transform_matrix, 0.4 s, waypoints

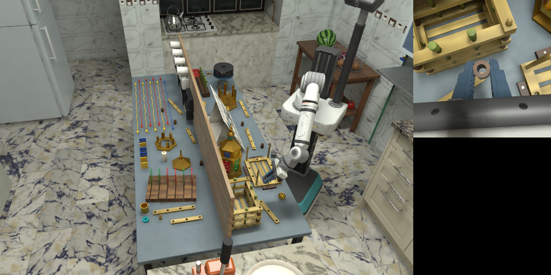R 751 79 172, 34 -50 -79, -83 -56 0, 19. Base. Camera 1823 480 1369, -62 -45 -64, -58 81 0
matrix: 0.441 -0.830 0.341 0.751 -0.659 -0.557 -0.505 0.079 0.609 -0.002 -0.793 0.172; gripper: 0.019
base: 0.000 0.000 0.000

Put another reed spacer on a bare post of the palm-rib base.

matrix: 0.095 -0.993 0.063 0.687 -0.783 -0.114 -0.612 0.016 0.615 0.009 -0.789 0.193; gripper: 0.009
